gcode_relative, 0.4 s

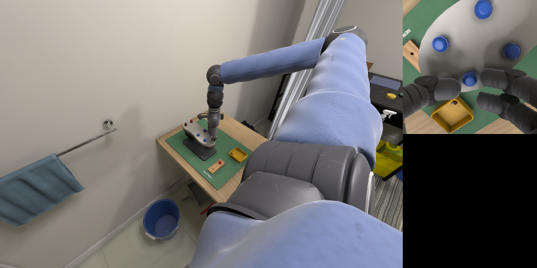R 505 -641 163, 0 0 -100, 66 -75 0, 18, tips 0 -21 158, 15 20 160, -15 18 160. Base. Head -50 44. Camera 107 -73 849, 46 -55 -70, -76 -65 0

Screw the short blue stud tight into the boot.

G91 G1 X1.4 Y-1.4 Z4.0 A0.1 B0.1 C20.0 S17.7
